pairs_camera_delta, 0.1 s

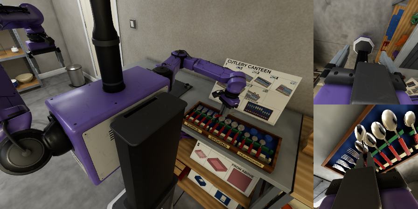R 377 53 851, -4 80 60, 27 59 -77, 11. L -507 -178 719, -2 80 60, 67 -43 60, 94. Base. Camera 1486, 3 -80 -60

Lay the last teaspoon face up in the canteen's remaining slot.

R: position x=+37 y=+37 z=-47 rotation rx=+0.2 ry=-6.5 rz=-5.5 grip=-11 | L: position x=+0 y=+0 z=+0
